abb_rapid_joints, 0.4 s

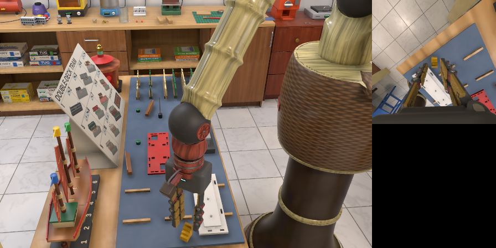R joints -52 45 32 67 0 36 161, 441 531 79, 0 0 -100, 95 -32 0, 36. Torso joints 418. Base. Camera 362 1057 711, 13 -82 -56, -99 -17 1
MoveAbsJ [-52.2,44.7,32.0,66.8,0.1,36.0,160.6], vmax, fine, tool0;
g_MoveTo 36.2;
Set_torso [417.6];
Set_base [0.0,0.0,0.0];

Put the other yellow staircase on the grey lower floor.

MoveAbsJ [-52.1,46.3,32.1,66.0,0.1,35.2,160.5], vmax, fine, tool0;
Set_base [0.2,0.0,0.0];
